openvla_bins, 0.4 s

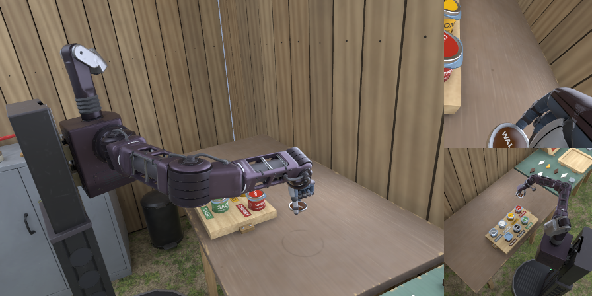R 220 164 846, 12 92 36, 37 -38 85, 34, tips 12 7 104, 12 70 105, 5 37 60, -8 34 53, -18 33 48. Base. Camera 1374, -12 -92 -36

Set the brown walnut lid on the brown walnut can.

74 96 166 124 106 120 59 128 128 128 128 128 128 128 128 128 128 128 128 128 128 128 128 128 128
